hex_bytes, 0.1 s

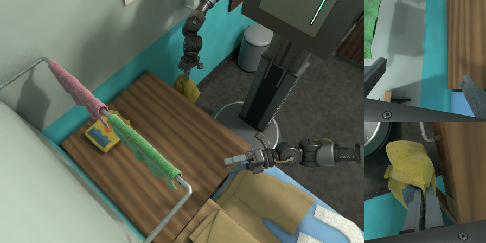R -1 1069 822, -17 96 -21, -66 -27 -71, 4. L 153 878 269, -97 21 -14, 20 98 4, 110. Base. Camera 1882, -2 89 46, 100 2 0

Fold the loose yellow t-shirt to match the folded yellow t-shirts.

7F786E8047F68007FEFFF800800800800800800004800800800
